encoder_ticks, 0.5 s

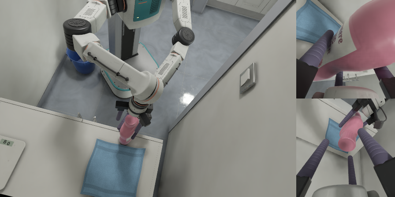R joints 119 46 75 63 44 134 116, 700 -454 269, 2 -18 -98, -47 87 -17, 86. L joints 73 -20 93 45 46 5 85, 694 -473 96, 44 -88 -16, -38 -35 86, 85. Torso joints 621. Camera 897 -626 1046, -28 33 -90, 53 84 14
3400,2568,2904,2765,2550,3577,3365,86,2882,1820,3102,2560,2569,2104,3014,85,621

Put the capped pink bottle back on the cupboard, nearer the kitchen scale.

3488,2526,2745,2909,2433,3540,3152,86,2883,1821,3102,2562,2570,2108,3015,76,621
